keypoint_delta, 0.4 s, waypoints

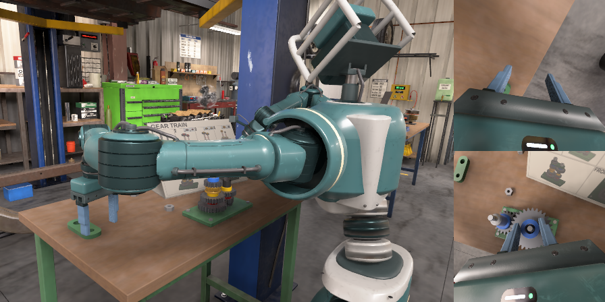R 13 283 1043, -57 81 14, 22 -1 98, 38. L -289 349 697, 0 100 1, -47 0 -88, 70. Base. Camera 1305, 1 22 98, 100 -4 0

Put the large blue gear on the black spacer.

R501517499502500511497500489 L500500500 B500500500
